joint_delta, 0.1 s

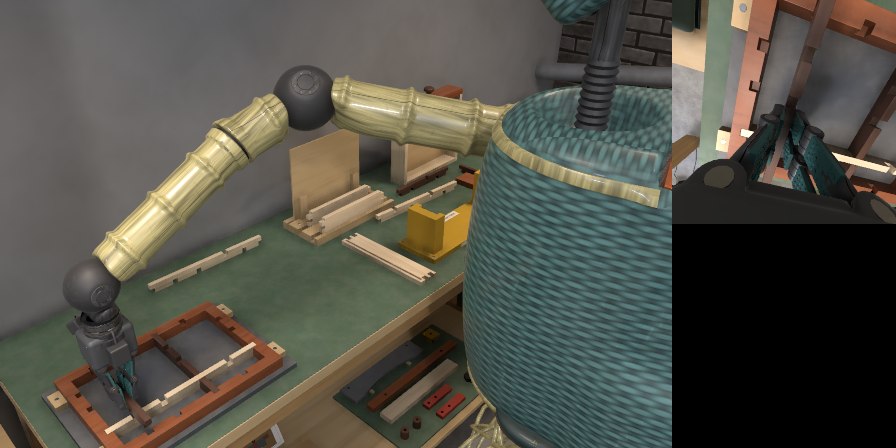R joints 105 -20 56 66 -58 -62 88, 684 395 68, -1 0 -100, -25 -97 0, 11. Torso joints 656. Base. Camera -78 879 876, 46 -73 -51, -85 -52 -2

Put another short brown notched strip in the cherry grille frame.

R496498495498498506500489 B500500500
